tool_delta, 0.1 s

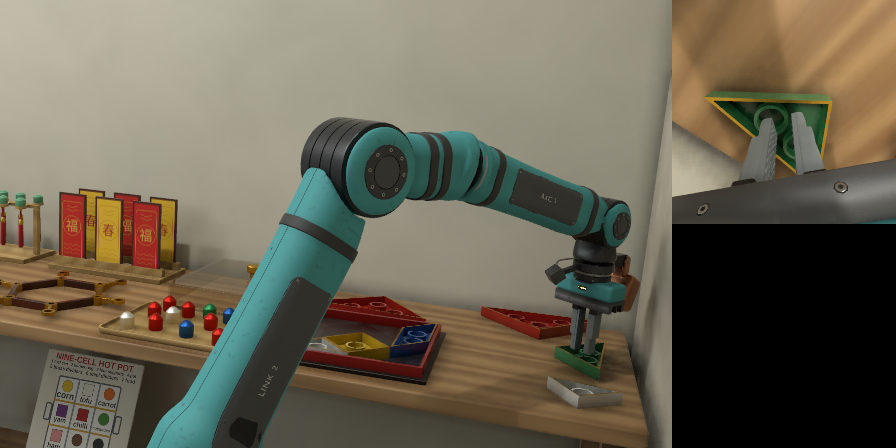R 469 428 1328, -1 100 0, -61 -1 79, 17. Camera 468, 1 18 98, 100 -7 0

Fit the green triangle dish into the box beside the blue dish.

R500500518
